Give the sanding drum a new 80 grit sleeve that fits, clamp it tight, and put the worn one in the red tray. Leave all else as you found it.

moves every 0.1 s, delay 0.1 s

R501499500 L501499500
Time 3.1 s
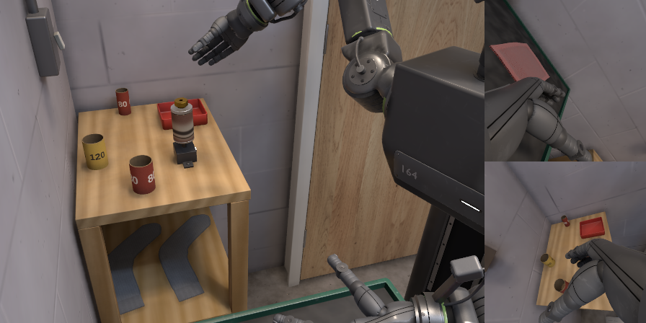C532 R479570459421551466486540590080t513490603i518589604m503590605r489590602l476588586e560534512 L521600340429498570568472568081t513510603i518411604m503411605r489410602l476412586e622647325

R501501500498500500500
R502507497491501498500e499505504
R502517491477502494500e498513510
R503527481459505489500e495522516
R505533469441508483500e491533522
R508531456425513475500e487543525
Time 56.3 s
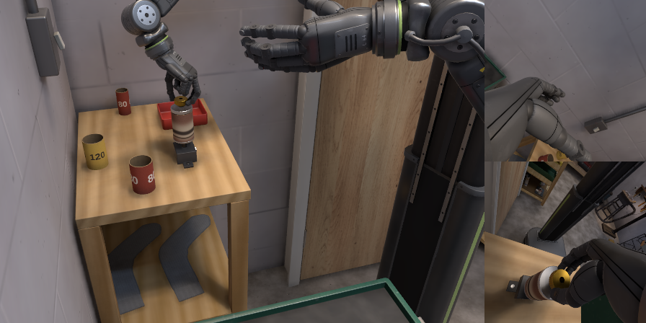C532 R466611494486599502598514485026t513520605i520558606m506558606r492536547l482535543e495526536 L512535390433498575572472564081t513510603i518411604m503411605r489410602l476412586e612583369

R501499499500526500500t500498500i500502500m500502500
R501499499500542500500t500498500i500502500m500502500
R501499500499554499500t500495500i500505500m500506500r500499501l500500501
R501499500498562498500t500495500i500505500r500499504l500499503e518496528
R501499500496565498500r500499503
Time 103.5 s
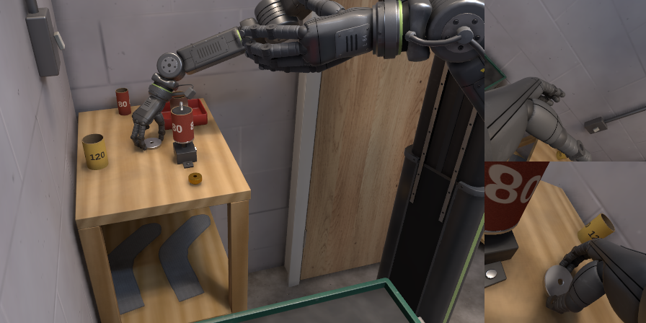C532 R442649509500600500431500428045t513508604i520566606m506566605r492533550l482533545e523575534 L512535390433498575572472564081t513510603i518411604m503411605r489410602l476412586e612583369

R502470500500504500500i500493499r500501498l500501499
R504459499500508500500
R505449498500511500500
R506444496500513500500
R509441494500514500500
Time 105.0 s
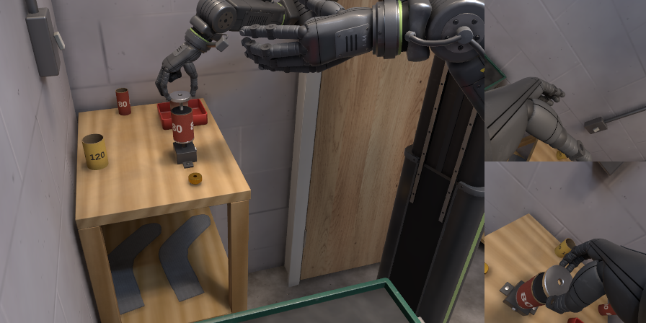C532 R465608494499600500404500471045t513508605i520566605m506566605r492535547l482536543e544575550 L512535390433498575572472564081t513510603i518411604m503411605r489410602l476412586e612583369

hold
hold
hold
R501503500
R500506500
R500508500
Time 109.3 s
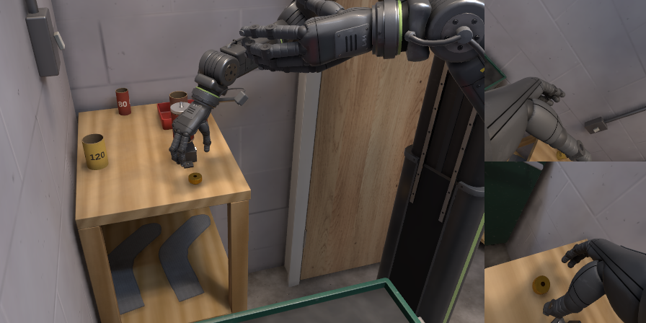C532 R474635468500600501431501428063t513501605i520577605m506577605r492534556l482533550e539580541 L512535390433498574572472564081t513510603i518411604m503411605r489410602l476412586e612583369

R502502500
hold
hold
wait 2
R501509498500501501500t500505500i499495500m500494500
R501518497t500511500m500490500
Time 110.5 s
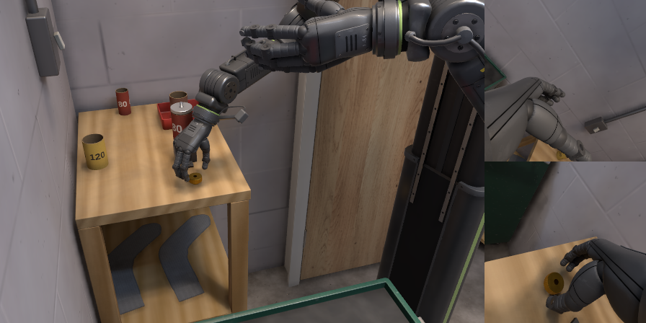C532 R474645467500600500432500427048t513508605i520570605m506568605r492534556l482533550e539583536 L512535390433498574572472564081t513510603i518411604m503411605r489410602l476412586e612583369

R501507500t500502500i500498500m500498500
Rt500506499i500495499m500496499r500500499l500500499
Rt500501500i500499500m500499500r501500500l500499500
Rm500501500
Rr500500501l500500501
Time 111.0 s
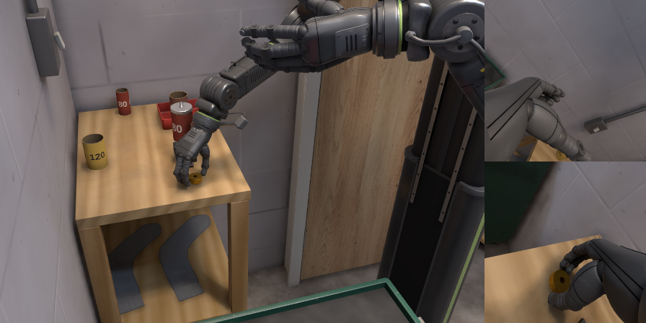C532 R474648467500600500432500427041t513512604i520567605m506566605r492534555l482532550e540583535 L512535390433498575572472564081t513510603i518411604m503411605r489410602l476412586e612583369

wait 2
Rt500506500i500494500m500494500
Rt500511500i500489500m500489500
Rt500512500i500488500m500488500
Rt500503500i500498500m500499500r500500499
Rt500507498i499499499m499499499r500500498l500500498
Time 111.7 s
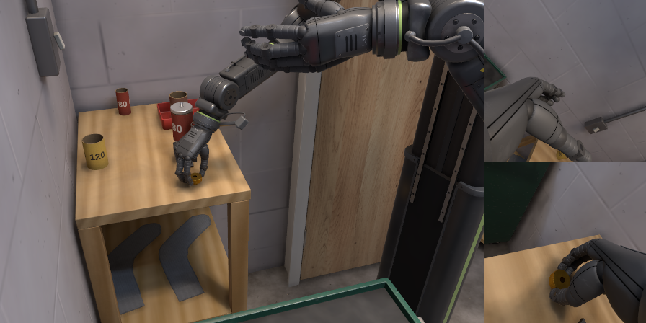C532 R474647467500600500431500427027t513518605i520558606m506558606r492534556l482533550e540583535 L512535390433498575572472564081t513510603i518411604m503411605r489410602l476412586e612583369

Rt501512497i499497499m499497498r500500497l501500498
Rt501512497i499495499m500495498l501500498
Rt501513497i499492498m500492498r500500498l501500498
Rt501512497i499491498r500500498
Rr500500498l500500498
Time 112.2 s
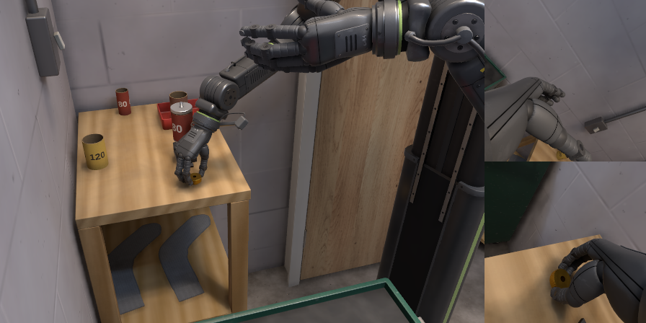C532 R474648467500600500431500427025t513521604i520559605m505558605r492534553l483533547e540583535 L512535390433498575572472564081t513510603i518411604m503411605r489410602l476412586e612583369

Rr500500498l500500498
hold
R501494501500499500500t500513497i500493499m500494498r500500498l500500498
R501485501500497500500
R501475501500490500500
R501469502500481500500r500501498l500501499
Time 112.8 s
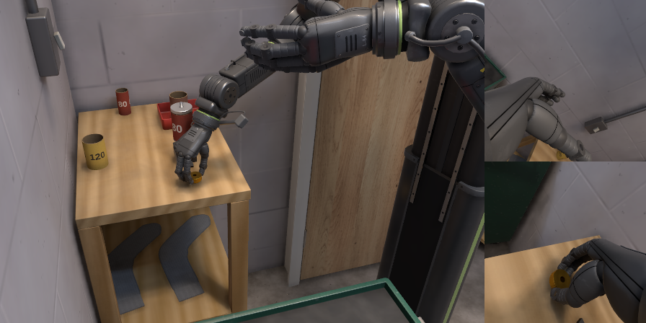C532 R474646467500600500432500426025t513520604i520558606m505558605r492533549l482533544e539582536 L512535390433498575572472564081t513510603i518411604m503411605r489410602l476412586e612583369

R500465503500473500500
R499463503500470500500
R499462503500469499500
R500462502499468499500t501514497r499501499l500501499
R500463503499468499500
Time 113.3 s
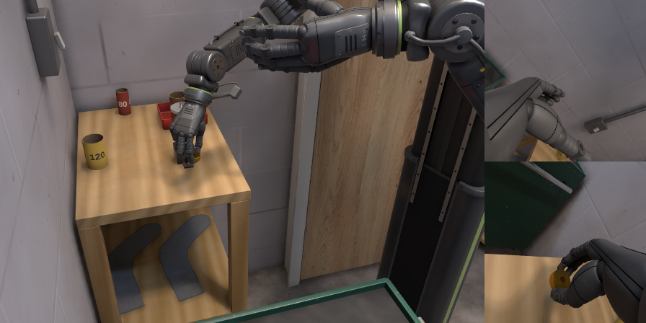C532 R474632468499600501462500407025t512520604i521558606m505558605r492534548l482534543e527570545 L512535390433498575572472564081t513510603i518411604m503411605r489410602l476412586e612583369

R500464505499468500500
R499466508500468500500
R498469510500468500500
R496472513500468499500
R496475516500468499500e483488493
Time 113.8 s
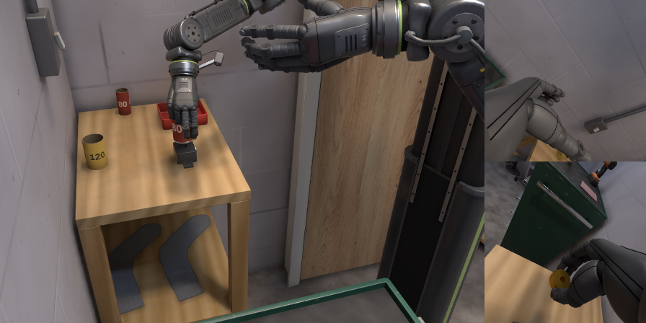C532 R473617470499600500509500400025t512520605i521558606m505558605r491535547l482535543e518560547 L512535390433498574572472564081t513510603i518411604m503411605r489410602l476412586e612583369

R495479518500468499500e480483493
R495482520500468500500e479480493
R494485521500468500500e479479492
R493488523500468500500e476472492
R493491524500468500500e473461492
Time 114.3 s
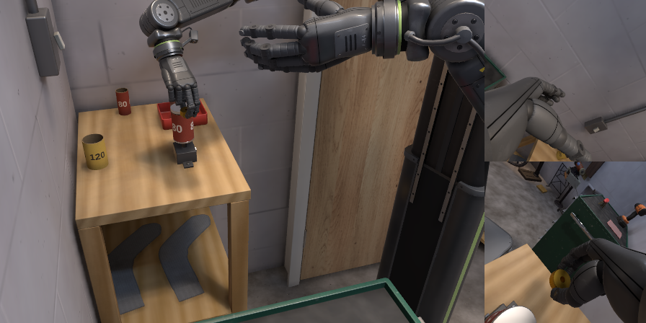C532 R471609478500600500554500416025t512520605i521558606m505558605r491535547l482535543e510553545 L512535390433498574572472564081t513510603i518411604m503411605r489410602l476412586e612583369

R493493526500470500500e472453491
R493494528500472500500e473449488
R493496530501473499500e475451483
R492497530501475500500e478456480
R494497522501483500500t502513497i498493498r500501500e485470484
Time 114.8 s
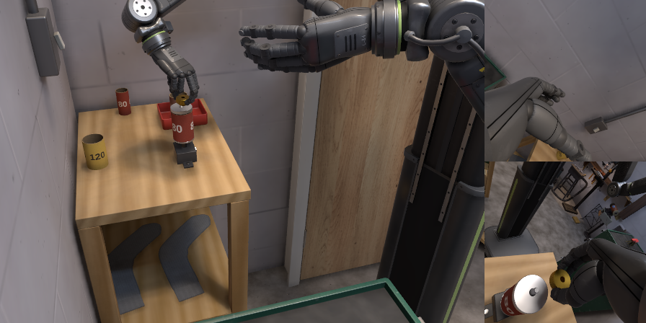C532 R467607489500600499585499448025t512520605i521558606m505558605r491535547l482535543e499534541 L512535390433498574572472564081t513510603i518411604m503411605r489410602l476412586e612583369

R497497512
R500499504501497500500
R501499501
hold
hold
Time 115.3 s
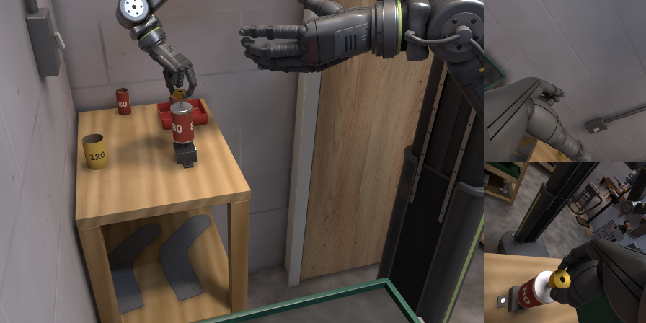C532 R465606495500600500592500461025t513520605i520558605m505558605r491536547l482535543e496527537 L512535390433498575572472564081t513510603i518411604m503411605r489410602l476412586e612583369

hold
R502499499
hold
R502499498
hold
hold
R502498500
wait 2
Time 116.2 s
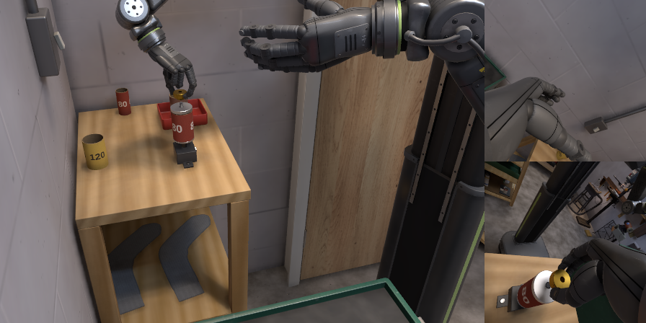C532 R465606494500600500592500461025t513520605i520558605m505558605r491536547l482535543e495527537 L512535390433498575572472564081t513510603i518411604m503411605r489410602l476412586e612583369

R502501500t500513497
R502505500
R502508500
R502508500
R502507500
R501506500
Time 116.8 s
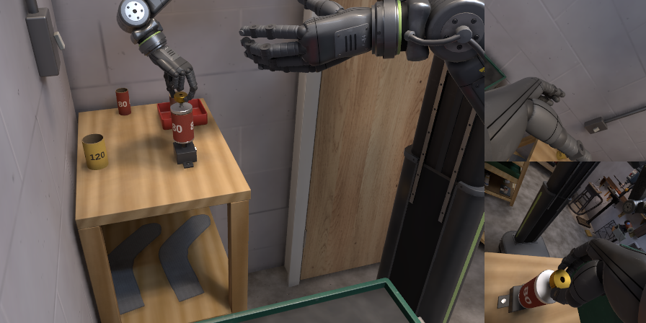C532 R466609494500600500592500461025t513520605i520558605m505558605r491536547l482535543e495528536 L512535390433498575572472564081t513510603i518411604m503411605r489410602l476412586e612583369

R501505500
hold
hold
hold
R502499500500503501500t500515496i499492498m500493498
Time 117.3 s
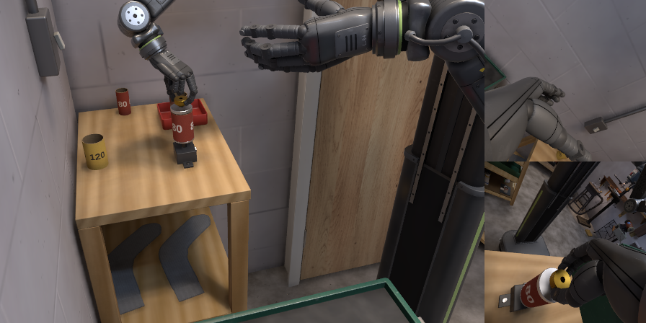C532 R466611494500600500592500461025t512520605i520558605m505558605r491536547l482535543e495529535 L512535390433498575572472564081t513510603i518411604m503411605r489410602l476412586e612583369

R502498500500509501500t500516496
R502498500500520501500
R502498500500532500500t501516496
R502499499500546500500e517495528
R501499499499558500500t503514496
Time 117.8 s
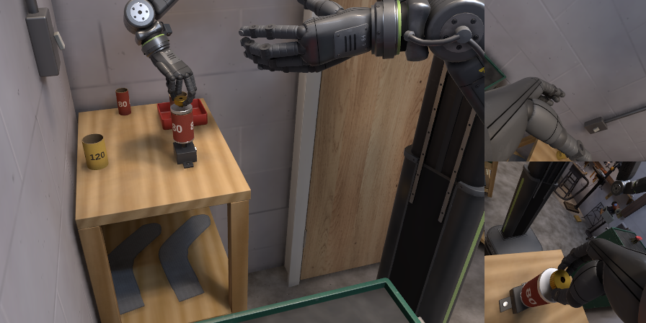C532 R466611494500600500579501438025t511520604i520558605m505558605r491536547l482535543e497528540 L511535390433498575572472564081t513510603i518411604m503411605r489410602l476412586e612583369

R501499500499565500500
R501499500499566500500
R501499501500563500500t502515496
R501499501500558501500t503517496i499491498m500492497
R501499501499552501500
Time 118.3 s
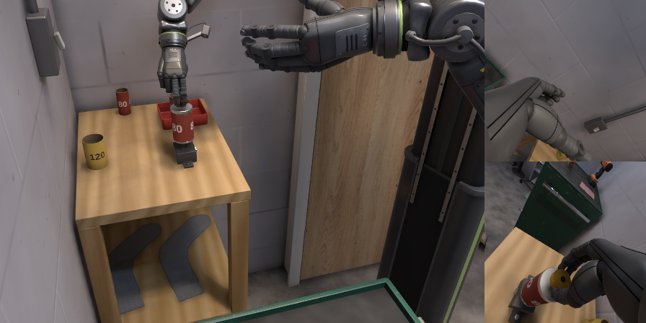C532 R466611494500600501497501400025t512521604i520558605m505558605r491536547l482535543e509525555 L512535390433498575572472564081t513510603i518411604m503411605r489410602l476412586e612583369

R501499500499544501500t503517495i498490497
R502499500499537501500
R502499500499533501500t502516496
R502499500499534500500
R502499500500538500500
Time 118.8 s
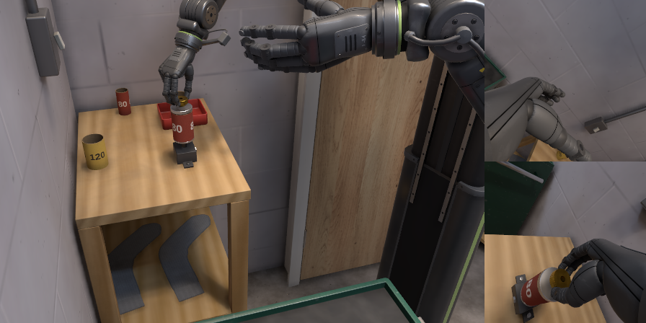C532 R466611494500600500440501420025t512521604i519559605m505558605r491536547l482535543e516524561 L511535390433498575572472564081t513510603i518411604m503411605r489410602l476412586e612583369

R501499500500543501500
R501499500500548502500
R501499500500556502500
R501499500500559501500e474509475
R501498500501556501500
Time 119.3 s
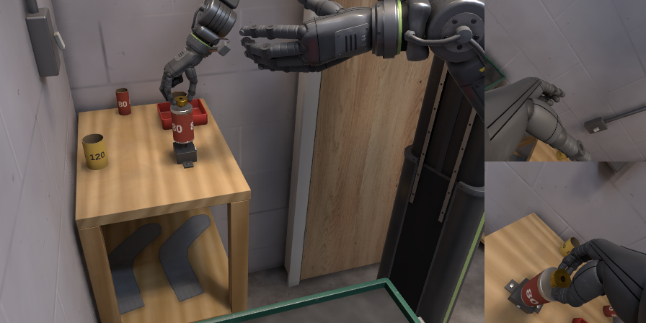C532 R466611494501600499403501477025t512521604i519559605m505559605r491536547l482535543e514525560 L512535390433498574572472564081t513510603i518411604m503411605r489410602l476412586e612583369

R501498500501544501500
R501498501502526501500
hold
hold
hold
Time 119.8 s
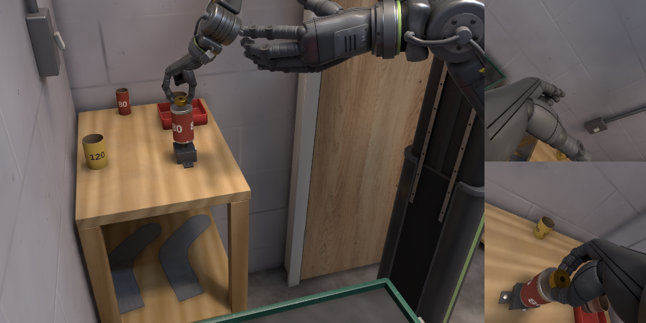C532 R466611494500600500403500525025t513521605i519559605m505558605r491536547l482535543e506528552 L512535390433498575572472564081t513510603i518411604m503411605r489410602l476412586e612583369

hold
R501499500500498500500t501515496i499491498m500493498
R501499500500495500500t500506499i500496499m500497499
R502499500500485500500t500499500i500501500m500501500
R502499500500474500500t500499500
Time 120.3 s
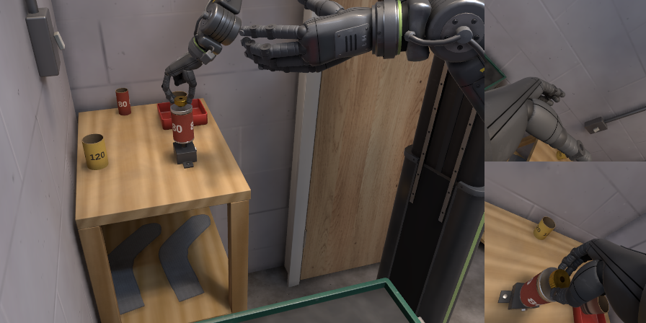C532 R466611494500600500402500519027t513519605i520559605m505558605r491536547l482535543e507527552 L512535390433498575572472564081t513510603i518411604m503411605r489410602l476412586e612583369

R501499500500458499500t500499500i500502500m500502500
R501499500500447498500t500498500i500502500m500502500
R501499500501444498500t500495500i500504500m500504500
R501498500501446498500t499493500i500505500m500506500r500500501l500499501
R501498500501450498500t499495500r500498505l500498504
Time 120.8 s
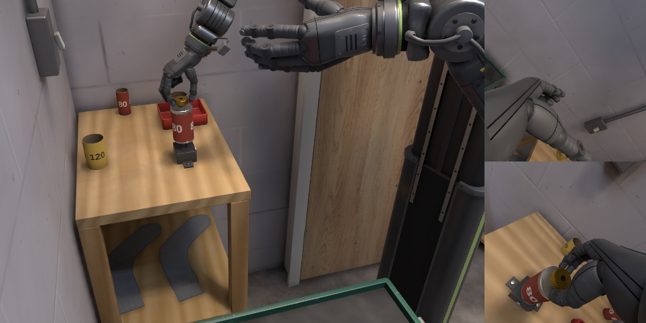C532 R466611495503600503414504450037t513514605i520564605m505564605r491536547l482535543e515524560 L512535390433498575572472564081t513510603i518411604m503411605r489410602l476412586e612583369

R500498499501453498500r500499504l500499503
R499498499501456499500r500498504l501499505
R499498498501456499500r500498503
R500498498502451499500r500499503l501500503
R502497497502446499500t500501500e481503483
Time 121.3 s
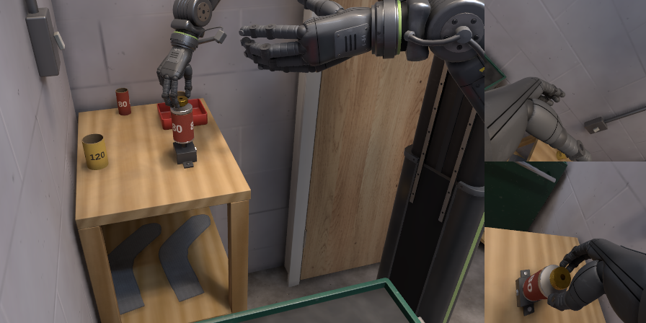C532 R465611495502600509465509407042t512512605i520566605m505566605r492533554l482533549e513524558 L512535390433498575572472564081t513510603i518411604m503411605r489410602l476412586e612583369

R503497497502440499500l500500501
R503497497502437500500r500500501l500500501
R503498497503435501500e474504470
R503498498503434501500
R503499499502433501500r500501501
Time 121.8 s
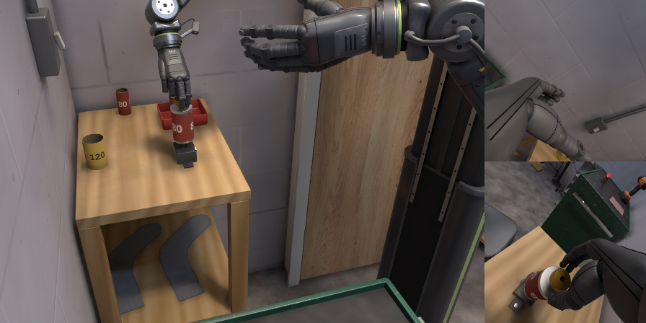C532 R466611494494599511544512411041t512513605i520566605m505566605r492533555l482533550e505526551 L511535390433498574572472564081t513510603i518411604m503411605r489410602l476412586e612583369

R503499500502434501500e477503466
R503499501501441500500
R503499501501451500500
R502499501501468500500
hold
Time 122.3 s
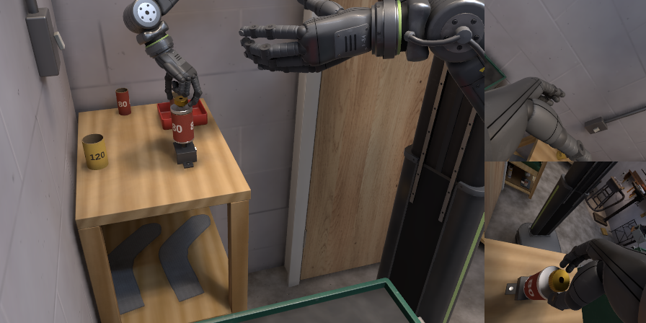C532 R466611494486599502597514480041t512513605i520566605m505566605r492534556l482533550e496527537 L512535390433498574572472564081t513510603i518411604m503411605r489410602l476412586e612583369

R502499501501494500500
hold
hold
hold
R501500499500502501500t500505500i500495500m500495500
R500500499500503501500
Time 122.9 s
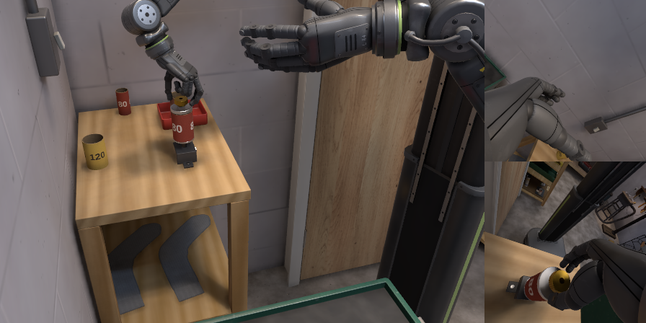C532 R466611494487599502598514486041t512513605i520566605m505566605r492534556l482533550e496527537 L512535390433498575572472564081t513510603i518411604m503411605r489410602l476412586e612583369

R501500499500506501500t500505500i500495500m500495500
R501499499500509500500t500505500i500495500m500495500
R501499499500519500500t500501500i501500500m500499500
R501499499500530500500t501507498i500498499m500497499r500500499l500500499
R501499499500544501500t501513497i499494499m500495498r500500497l500500498e510497518
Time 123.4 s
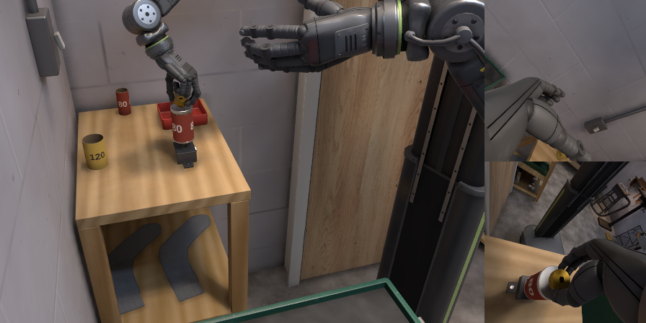C532 R466611494486599504596514474029t512518605i520560605m505560605r492534556l482533550e496527538 L512535390433498575572472564081t513510603i518411604m503411605r489410602l476412586e612583369

R501500500500554501500t502518495i499491498m500492497
R501499500499560500500l501500498
R501499500499563500500t503518495i499491498m499492498r500500498l501501498
R501499500499563500500t504518495r500500498
R501499500499563501500r500500498l500500498
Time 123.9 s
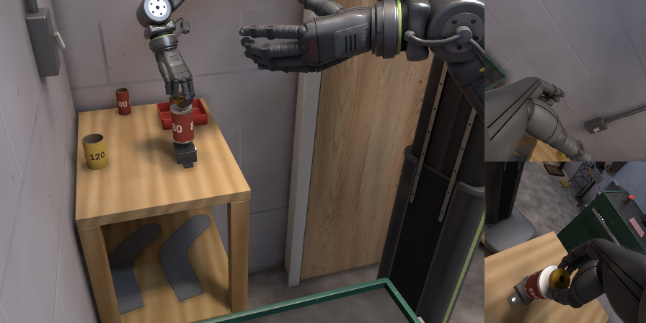C532 R465611494492599513551515415025t511521604i520559605m506558605r492534553l482533547e503526548 L512535390433498575572472564081t513510603i518411604m503411605r489410602l476412586e612583369

R501499500499562501500r500500498l500500498
R501499500499561501500
R501499500499559501500r500500498l500500498
R501499500499557501500
R502499499499556501500
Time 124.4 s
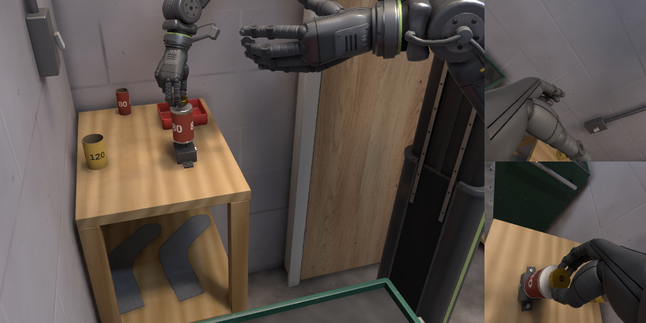C532 R465611494505599515463515408025t511521604i520559605m505558605r492534550l482534545e511524557 L512535390433498575572472564081t513510603i518411604m503411605r489410602l476412586e612583369

R501499499499557501500r500501499l500501499
R501499500499560501500e493502494
R501499500499562502500
R501499500500563502500
R501499500500563502500t505517495r500501499
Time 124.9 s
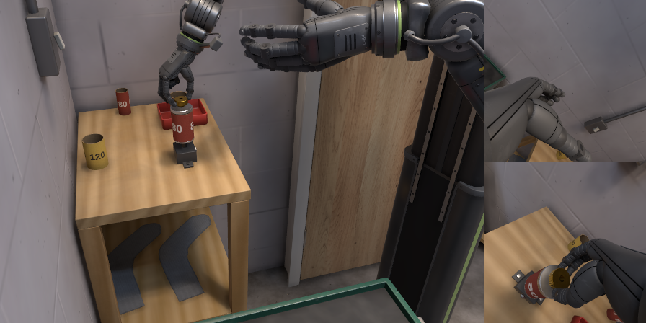C532 R465611495514599505406515468025t511521604i520559605m505558605r492535548l482535543e511524557 L512535390433498575572472564081t513510603i518411604m503411605r489410602l476412586e612583369

R501499499500559501500e477505475
R501499499500552501500
R501499499501539501500
hold
R501499499501509500500
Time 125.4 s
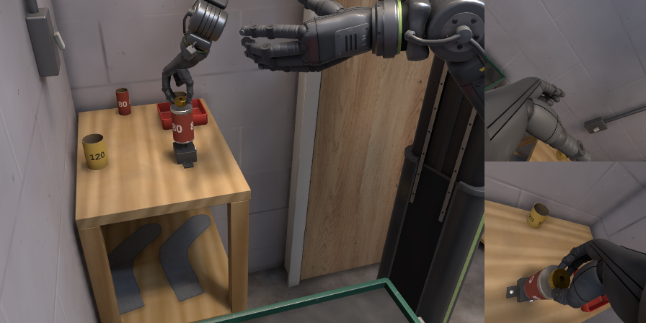C532 R466611495512599493413514547025t511520604i520558605m505558605r492536547l482535543e504527549 L512535390433498574572472564081t513510603i518411604m503411605r489410602l476412586e612583369

hold
hold
hold
R500499499500498500500t502509498i499495499m500496499
R500499498500495500500t499500500i500499500m500499500
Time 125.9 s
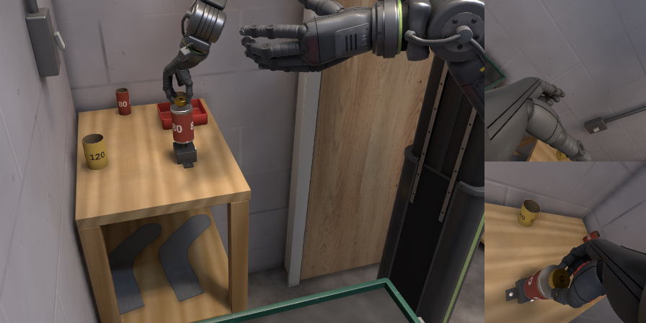C532 R466611495511599492417514554025t512521604i520559605m505558605r492536547l482535543e503527547 L512535390433498575572472564081t513510603i518411604m503411605r489410602l476412586e612583369

R500499498500485500500t500499500i500501500m500501500
R500499498500473500500t500499500i500502500m500502500
R501499499501455500500t501499500i500503500m500502500
R502499499501441500500t501498500i500503500m500503500
R502499500500431500500t501494500i500505500m500506500r500500501l500500501
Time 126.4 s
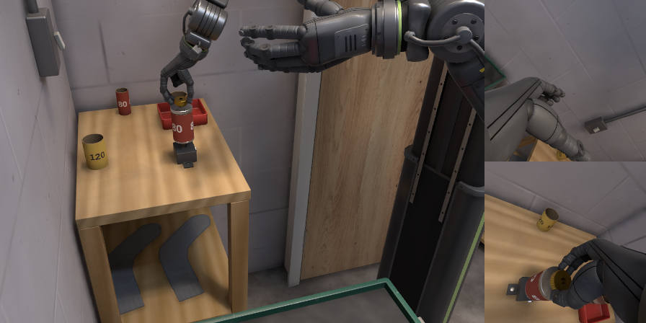C532 R465611494514599498403514520031t512517604i520561605m504560605r492536547l482535543e505526551 L512535390433498575572472564081t513510603i518411604m503411605r489410602l476412586e612583369

R502499500500428500500r500498505l500499505
R501499499499433501500t500497500m501503500
R501498499499439501500t500499500m501501500r500499503l500499502
R500498499499443501500r500500502l500500501
R501498499499445501500l500500501
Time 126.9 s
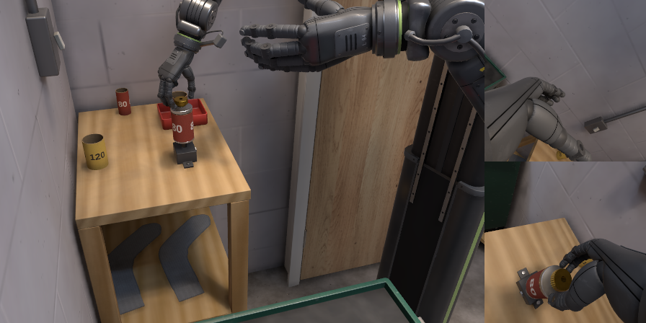C532 R466611494510599511430515430040t512512604i520566605m505566605r492534552l482533547e512524558 L512535390433498575572472564081t513510603i518411604m503411605r489410602l476412586e612583369

R501498498499445501500r500500502e488499490
R502498498499441500500r500500503l501499502
R502498499500435500500
R503499498499430499500
R503499498499427499500e474506468
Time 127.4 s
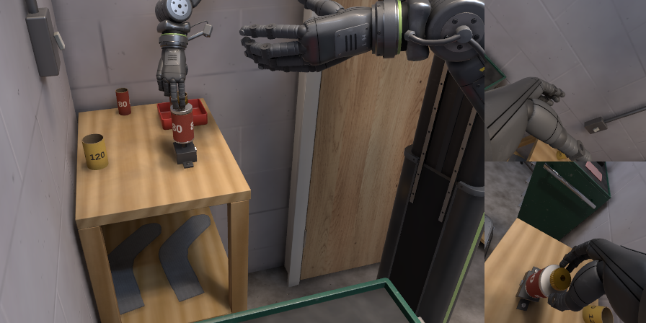C532 R465611495496599515520515403041t512512604i520566605m505566605r492534556l482532550e506525552 L512535390433498574572472564081t513510603i518411604m503411605r489410602l476412586e612583369

R503498498499426499500
R503498499500426500500
R503499500501433500500e479503467
R503499501501443500500
R502499501501461500500
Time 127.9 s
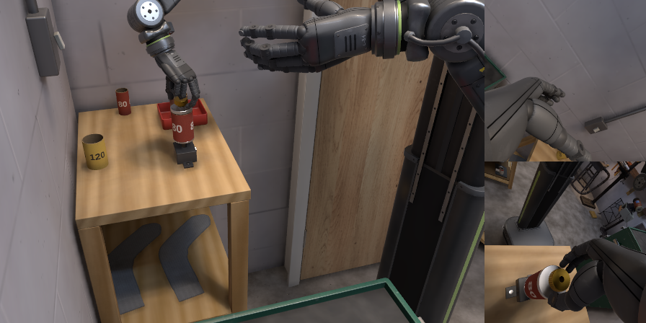C532 R465611494486599504593514466041t512512604i520566605m506566605r492534556l482532550e497527539 L512536390433498574572472564081t513510603i518411604m503411605r489410602l476412586e612583369

R502499501501478500500
hold
R502499500501498500500
hold
hold
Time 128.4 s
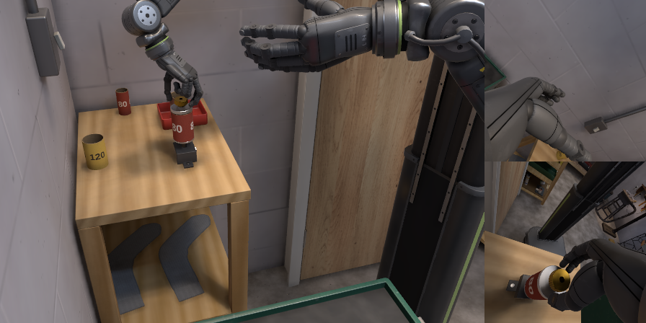C532 R466611494486599502598514485041t512512604i520566605m505566605r492534556l482532550e495527536 L512535390433498575572472564081t513510603i518411604m503411605r489410602l476412586e612583369

R501499500500501500500t500504500i500497500m500497500
R501499501500502500500t500505500i500495500m500495500
R501498501500504500500t500505500m500495500
R502498500500508500500t500505500i500495500m500495500
R502499499500519500500t500504500i500495500m500495500
R501499499500531500500t500504500m500499500
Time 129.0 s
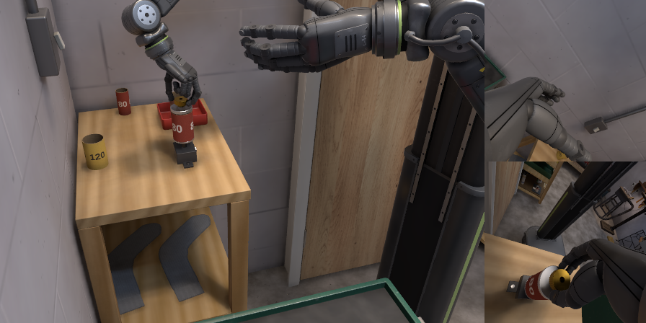C532 R466611494486599503597514480030t512518604i520560605m505561605r492534556l482532550e496527537 L512535390433498575572472564081t513510603i518411604m503411605r489410602l476412586e612583369

R501499499500544500500t501504499i500499500m500498499r500500499e510496517
R500500499500554500500t502511498i499496499m500496498r500500498l500501499
R500500500500560500500t502512497i499495498m500494498r500500497l500500498
R500499500500562501500t502513497i499494498
R500499500499563501500t502514496i498493498m499493498r500500498l501500498
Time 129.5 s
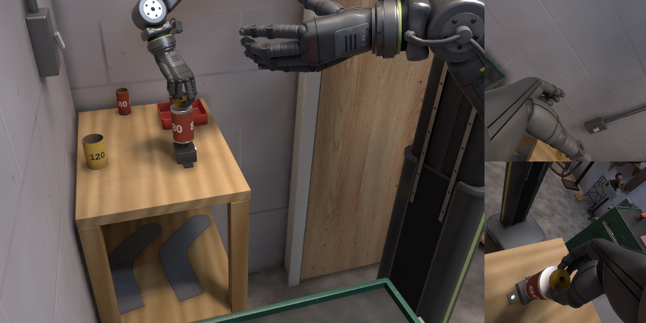C532 R465611494492599512558515420026t512520604i520559605m506559605r492534553l482533548e502525547 L512535390433498575572472564081t513510603i518411604m503411605r489410602l476412586e613583369

R500499500499563501500t503515496i498492498m499492498r500500498l501500498
R500499500499562501500r500500498
R500499500499561501500i499491498r499500498l500500498
R500499500499558501500r499500498l500500498
R501499500499556501500
